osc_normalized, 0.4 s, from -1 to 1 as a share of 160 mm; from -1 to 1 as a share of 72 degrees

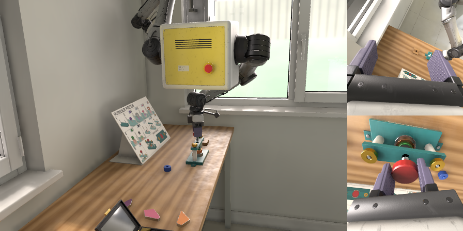R 118 64 136, 0 0 -100, -90 -45 0, 43. L 419 360 615, 33 -75 -57, -91 -40 0, 94. Base. Camera -1312 -434 620, 89 39 -25, 39 -92 -4

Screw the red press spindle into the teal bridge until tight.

[0.002, 0.002, -0.045, 0.000, 0.000, 0.000, 0.29, 0.000, 0.000, 0.000, 0.000, 0.000, 0.000, -1.00, 0.000, 0.000, 0.000]
